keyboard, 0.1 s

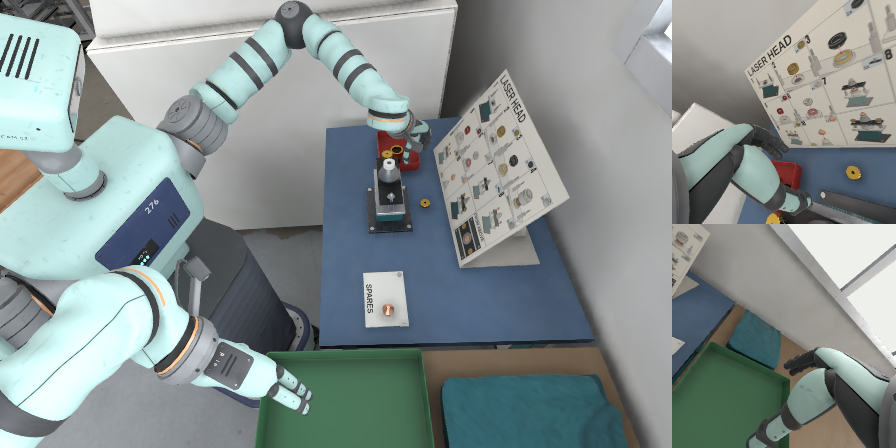R -133 451 82, 0 100 0, 91 0 -41, 81, tips 13 -10 103, 18 89 104, 3 90 105. L 128 611 625, -1 100 0, -70 -1 -72, 54, tips 13 -6 104, 18 -73 106, 3 -72 105. Base. Camera 801, -9 82 57, 99 11 0

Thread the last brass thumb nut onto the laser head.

L> d6 f23 s3 q6 x1
